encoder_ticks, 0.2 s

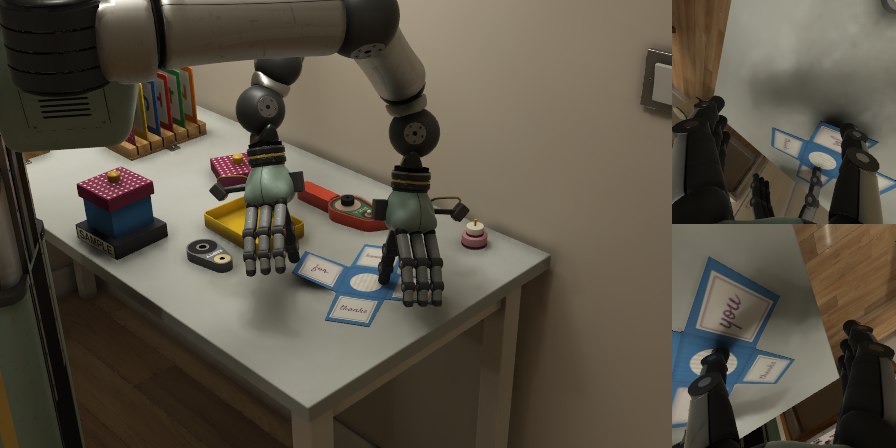R joints 89 -14 -132 65 -73 20 -113, 480 -25 41, -13 -34 -93, 22 -92 31, 126, tips 0 -75 145, 23 74 147, 0 74 147, -23 74 147. L joints 82 38 -126 133 -31 -29 53, 297 39 68, 5 -45 -89, 34 85 -41, 126, tips 0 77 144, 23 -74 146, 0 -74 146, -23 -74 147. Torso joints 805. Base. Camera 242 -1202 807, 10 87 -48, 99 -13 -2
3057,1883,547,2789,1222,2273,765,126,0,-75,145,23,74,147,0,74,147,-23,74,147,2986,2484,615,3557,1699,1713,2653,126,0,77,144,23,-74,146,0,-74,146,-23,-74,147,805,0,0,2048

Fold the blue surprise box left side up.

3036,1848,516,2749,1202,2284,758,117,0,-71,146,23,74,147,0,74,147,-23,74,147,2955,2484,646,3593,1698,1579,2621,126,0,75,145,23,-74,146,0,-74,146,-23,-74,147,803,0,0,2048
